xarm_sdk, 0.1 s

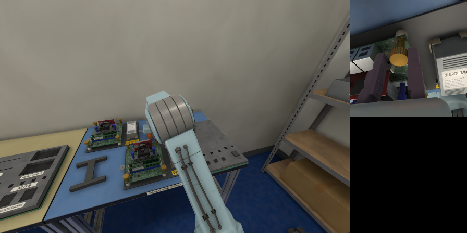R 574 98 47, 0 0 -100, -9 -100 0, 29. Camera 26 160 527, 82 -23 -53, -28 -96 0
arm.set_servo_cartesian([574.5, 97.6, 46.5, -179.8, 0.0, -5.0])
arm.set_gripper_position(344)

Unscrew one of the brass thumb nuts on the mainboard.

arm.set_servo_cartesian([573.6, 98.7, 46.8, -179.8, 0.0, -8.0])
arm.set_gripper_position(218)
